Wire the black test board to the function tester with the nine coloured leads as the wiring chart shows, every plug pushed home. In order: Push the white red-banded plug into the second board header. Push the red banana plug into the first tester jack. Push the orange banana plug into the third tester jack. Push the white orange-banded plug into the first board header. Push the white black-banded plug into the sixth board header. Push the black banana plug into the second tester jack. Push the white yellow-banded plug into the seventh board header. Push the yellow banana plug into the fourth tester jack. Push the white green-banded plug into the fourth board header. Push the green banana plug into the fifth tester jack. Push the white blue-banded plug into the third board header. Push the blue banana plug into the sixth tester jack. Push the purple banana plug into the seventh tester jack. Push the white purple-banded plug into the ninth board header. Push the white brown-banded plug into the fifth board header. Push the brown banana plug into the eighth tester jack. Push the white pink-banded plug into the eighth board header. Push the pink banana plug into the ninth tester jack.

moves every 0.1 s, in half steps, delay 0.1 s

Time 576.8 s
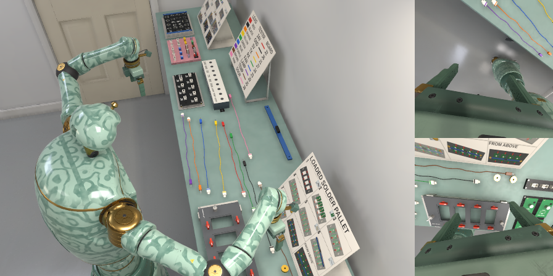C547 R540811426499600500549501413110e495764368 L410779595500600499549500413110e341746584

hold
B501503498
B503511493
R499498502 L499500502 B506522487
B510533480
B513543474
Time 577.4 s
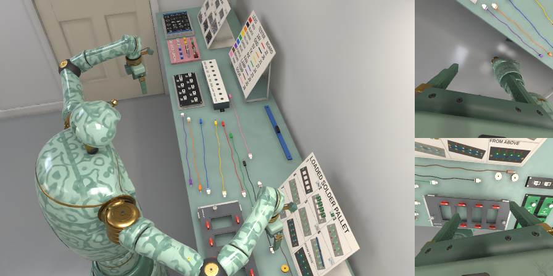C547 R538811428499600501547501412110e493764371 L412778600499600500547500412110e343746589

B516550469
B518557465
B520562461
B521565460
B521565460
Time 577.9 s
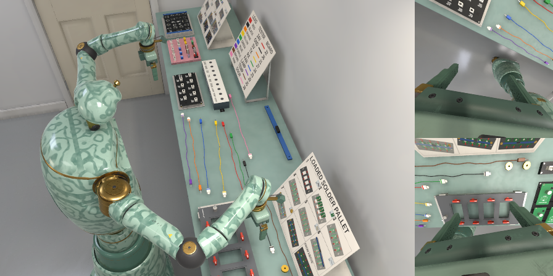C547 R528811439499600500536501407110e478764386 L425779625499600499536500407110e354746621

B520563461
B519561463
B517555467
B515548471
B512539476
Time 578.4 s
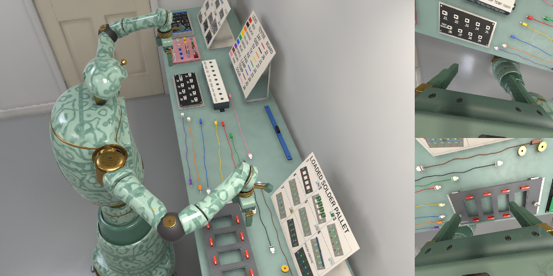C547 R520811452500600500523500403110e462764407 L442779651499600499523499403110e371746657

B509529482
B505517489
hold
hold
hold
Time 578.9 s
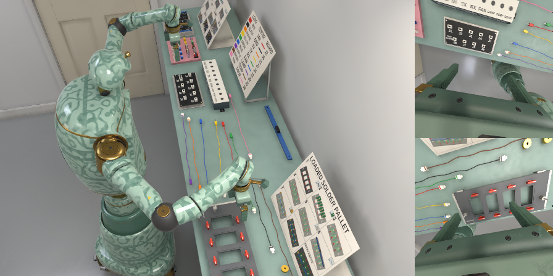C547 R517811457499600500519500402110e457764416 L449779658499600499519499402110e380746670

hold
hold
hold
hold
R500504506499496502460 L507508492501504498460
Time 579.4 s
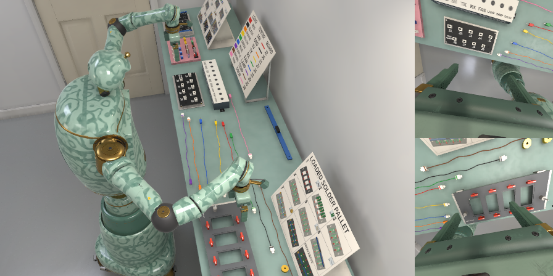C547 R517811456499600500519501402110e457764416 L448779658499600499519500402110e380746670

R500510516495490503460 L519522485505510497460
R500518527489480506460 L535540472510518495460
R501526538486474509460 L550556461512524492460
R502534549483466514460 L562568451515530489460e545494497
R502540558480458514500 L566572449516532488485e555498495
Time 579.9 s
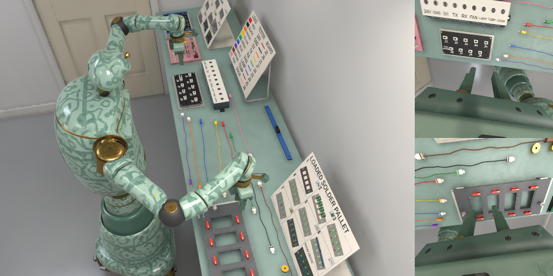C547 R517816463494600492534494406026e462765421 L457789651503600507505507400026e385745670

R504542562477454514500 L566574446516534488500
R504544565476454516500 L567574444516534488500
R504542565476454516500 L568574443516534488500
R504544565477454514500 L568574443516534488500
R506542563477454514500 L563566449515532489500
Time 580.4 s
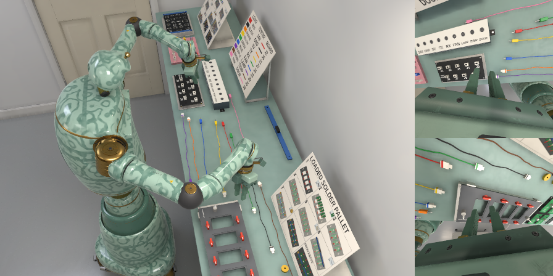C547 R518827479489594468570484430026e474770441 L474809637516597519477522405021e402744667

R506542566476454516500 L555558455512528489500
R506542566477454514500 L539540468508520491500
R507542565477454514500 L523524480505512494500
R507540562478454516500
R507542562478454516500 L501502496
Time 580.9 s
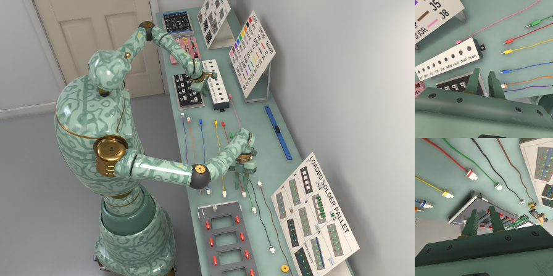C547 R520839496494583445594486469026e480778467 L485820628525594523462532413021e417747661

R508542555477454514500e485534596
R507542546477454514500e478532589
R508536536479458511500
R506530527484466510500
R504522517489476506500
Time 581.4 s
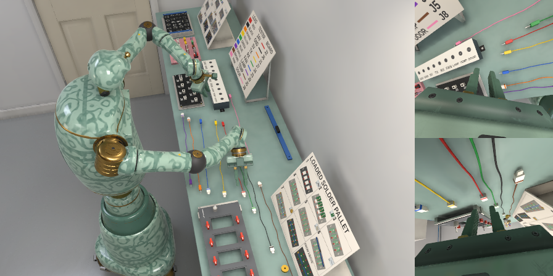C547 R522849509509571430600497509026e475787491 L485821628526594523462532413021e418747661

R504514511495484503500 L500498500
hold
R500502500500498500500
hold
R500500500
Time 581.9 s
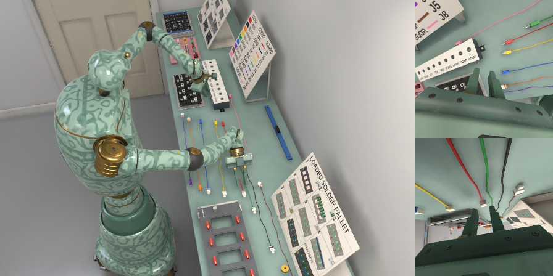C547 R523851511514568428598500519026e472789497 L485820628526594523462532413021e418747661

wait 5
L497498500
hold
hold
hold
R500500497
R501502493
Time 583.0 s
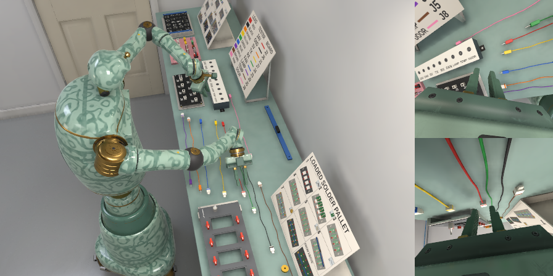C547 R523852511514568428598500518026e472789497 L485820629526594523462532413021e417747661

R501506490
R499506489
R501506490
R501504490
R501504490
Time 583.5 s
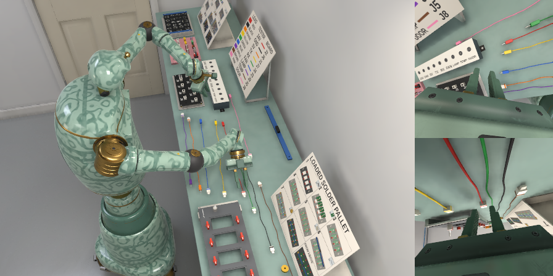C547 R523853509514568428598500518026e473790495 L485820628526594523462532413021e417747661

R501506490
R501506490
R501506490
R501506490
R501508490
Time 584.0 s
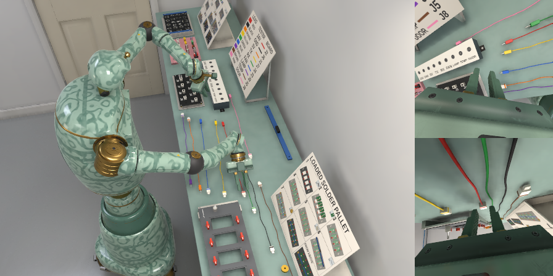C547 R524855506514568428598500518026e473791493 L485820629526594523462532413021e417747661

R499508492
R500508494
R500510494
R500510497
R498510499
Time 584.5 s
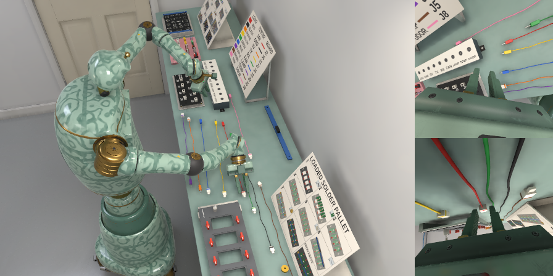C547 R524857504514568428598500518026e472792493 L485820628526594523462532413021e417747661

R500510500
R500498500
hold
hold
hold
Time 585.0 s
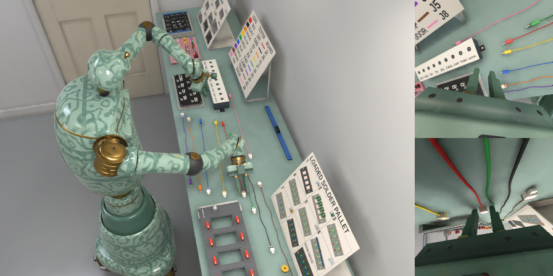C547 R524858504514568428598500518026e472792493 L485820628526594523462532413021e417747661

hold
hold
R500498500
R497498500500500500474
hold
R500498500
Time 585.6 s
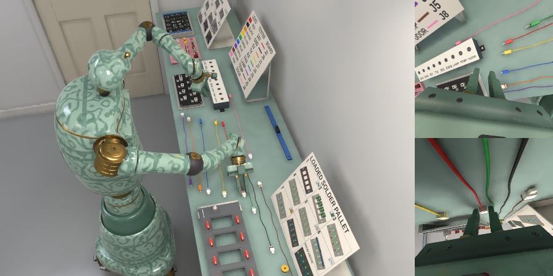C547 R524858504514568428598500518015e472792493 L485820629526594523462532413021e417747661

hold
R500498500
hold
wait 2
R496490502504502498500
R492480503509508492500
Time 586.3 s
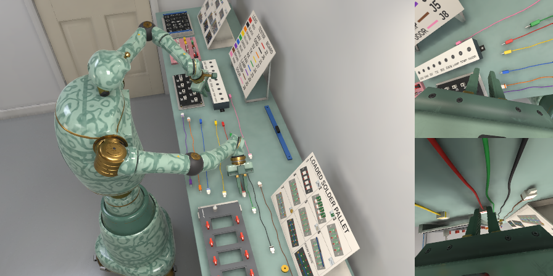C547 R524857504514568428598500518015e472792493 L485820629526594523462532413021e417747661

R488468505518516489500
R483462507524522484500
R481464510531526479500 L501502496503502503500
R479472511535530475500 L505508491505506507500
R480480514538534475500 L512516484509512514500
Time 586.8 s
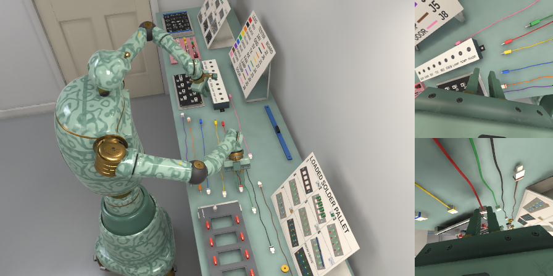C547 R520849506514580442599483500015e476788479 L485821628525594524460532414021e418747661

R481482515540534476500 L516524479514516520500
R481480515540534476500 L522532472519522527500
R483480514538532475500 L526536467521526531500
R483480514538532475500 L529538464524530534500
R483480514538532475500 L529540464524530534500
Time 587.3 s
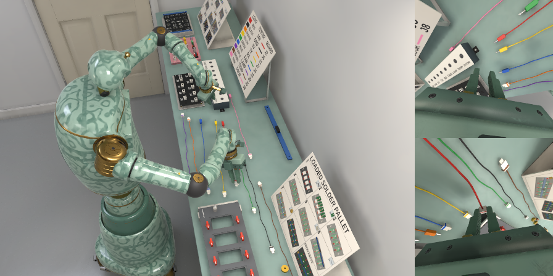C547 R516844510520592467587468463015e477785463 L491829621509593534438532429021e434748650

R484476515538532475500 L529540464524530534500
R483476514538532475500 L530538463524530534500
R484476512538532475500 L530538463524530534500
R484476512538532475500 L532538464526530534500
R485476514538530475500 L529542470526530534500
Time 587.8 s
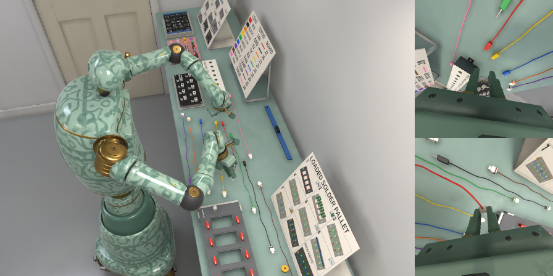C547 R511838514536593491563469429015e473786449 L499839612493584553413521455021e452756627

R485476514537528476500 L527542473525528532500
R488478511531524479500 L518540479520524528500
R491482508523520483500 L513536485517522523500
R493490505515514489500 L508526494511516515500
R495494503509508492500 L504518498508510509500
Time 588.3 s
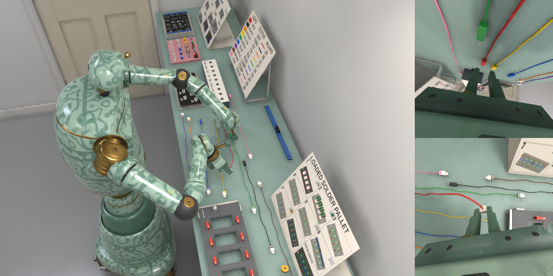C547 R508833516552585506540482410015e469789442 L504850605486570570402502478021e458773602

R496496502
R499498502 L500502500
L502498501501502498500
hold
hold
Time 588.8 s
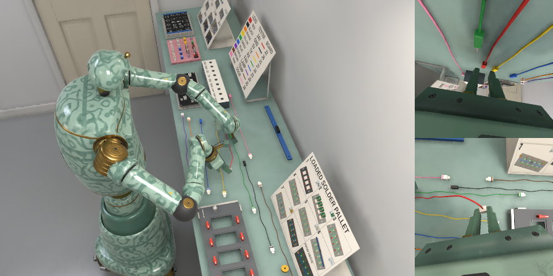C547 R508832517554584507538483409015e468790441 L505851605487568572402500482021e458777598

hold
L499502504
L498504509
L496506510
L496506510
L498506509500502500500
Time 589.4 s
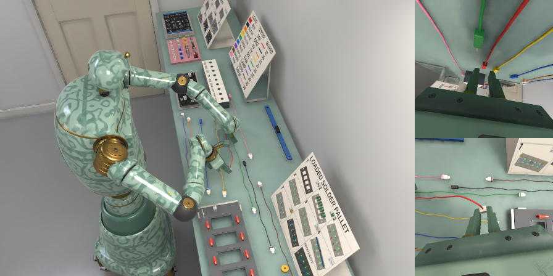C547 R508832517554584507538483409015e468790441 L504852606487568572402500482021e457778599

L498506509
L498506511
L498506511
L496506510
L498506509
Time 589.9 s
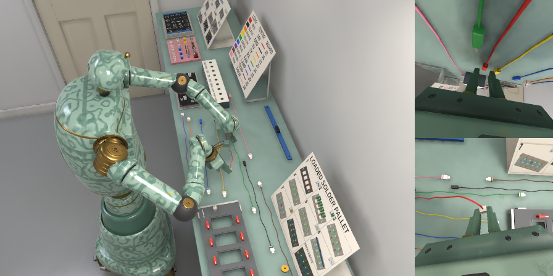C547 R508832517554584507538483409015e468790441 L504854609487568572402500483021e457778600

L498506509500502500500
L498506509
L496508507
L498508506
L499508504
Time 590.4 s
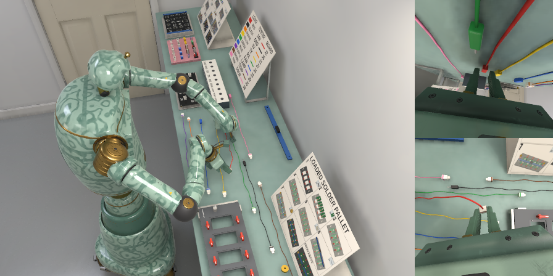C547 R508832517554584507538483409015e468790441 L504856611488568572401500483021e457779602

L499508504
L499510502
L499510502
L500510500
L500500500
